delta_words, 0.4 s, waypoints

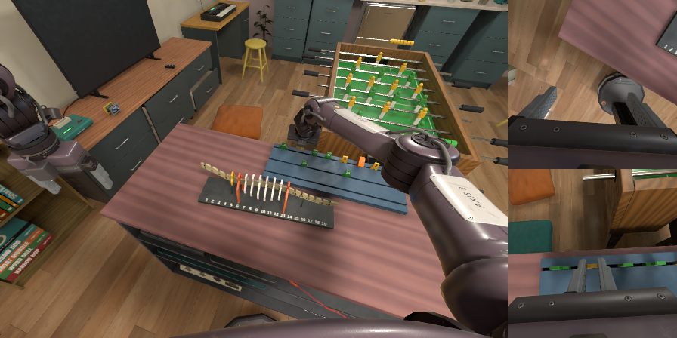R 197 592 641, 15 85 51, 96 0 -28, 17. L -410 412 293, 0 100 0, 99 0 11, 110. Base. Head -7 50. Camera 677, 0 77 64, 100 0 0

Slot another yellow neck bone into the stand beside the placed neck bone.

R left 72 up 114 near 53 ccw 25 close 17 L near 1 B500500500
